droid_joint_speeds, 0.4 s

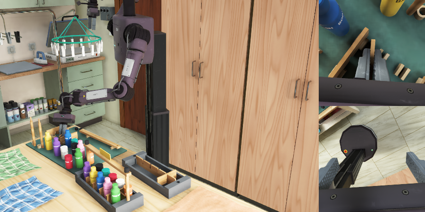R joints 46 142 12 140 -82 74 133, 223 -285 565, 12 6 -99, 2 -100 -6, 110. L joints 22 19 -53 79 7 -86 -82, 514 163 42, 27 42 -87, 84 -54 0, 5. Torso joints 925. Base. Camera 636 1920 827, -35 -87 -34, -93 37 0

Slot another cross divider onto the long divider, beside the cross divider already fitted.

[0.00, 0.00, 0.00, 0.00, 0.00, 0.00, 0.00, 0.00, 0.00, 0.01, 0.01, 0.05, -0.01, -0.04, -0.01, 1.00, 0.000, 0.000, 0.000, 0.000]
